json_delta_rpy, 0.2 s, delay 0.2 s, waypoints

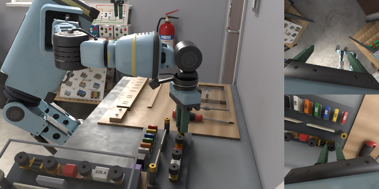R 351 -709 862, -1 0 -100, 5 100 0, 23. L 418 369 1046, 0 0 -100, 0 -100 0, 110. Base. Camera 31 -1338 1255, 28 88 -39, 95 -30 0

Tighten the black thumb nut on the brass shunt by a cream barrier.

{"right": {"position": {"x": 0.3, "y": 0.7, "z": 0.1}, "rotation": {"roll": 0.0, "pitch": 0.0, "yaw": 23.0}, "grip": 0.31}, "left": {"position": {"x": 0.0, "y": 0.1, "z": 0.0}}, "base": {"forward": 0.3, "left": 0.5, "turn_left": 0.0}}
